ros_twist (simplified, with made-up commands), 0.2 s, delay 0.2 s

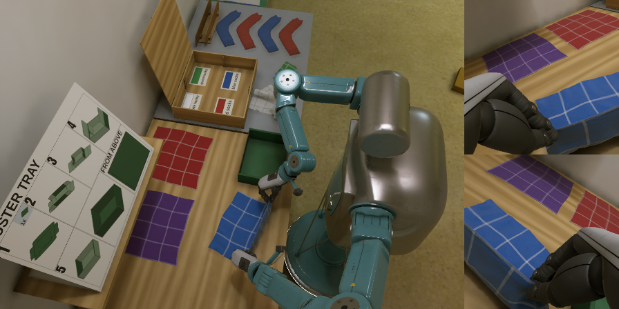R 359 92 106, -16 23 -96, 99 2 -15, 0, tips 15 43 125, 21 51 126, 6 49 126. L 386 308 120, -13 -42 -90, -99 8 10, 0, tips 11 -46 123, 21 -44 123, 3 -50 127. Base. Camera 358 618 1256, 13 -50 -85, -97 -25 0

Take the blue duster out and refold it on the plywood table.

right_twist: {linear: {x: 0.016, y: -0.003, z: -0.017}, angular: {x: -0.44, y: 0.11, z: 0.00}}
right_gripper: {position: 0.000}
right_thumb: {thumb_x: 0.000, thumb_y: 0.000, thumb_z: 0.000}
right_index: {index_x: 0.000, index_y: 0.000, index_z: 0.000}
right_middle: {middle_x: 0.000, middle_y: 0.000, middle_z: 0.000}
left_twist: {linear: {x: 0.028, y: -0.002, z: -0.019}, angular: {x: 0.31, y: 0.09, z: -0.08}}
left_gripper: {position: 0.000}
left_thumb: {thumb_x: 0.000, thumb_y: 0.000, thumb_z: 0.000}
left_index: {index_x: 0.000, index_y: 0.000, index_z: 0.000}
left_middle: {middle_x: 0.000, middle_y: 0.000, middle_z: 0.000}
cmd_vel: {linear: {x: 0.000, y: 0.000}, angular: {z: 0.00}}
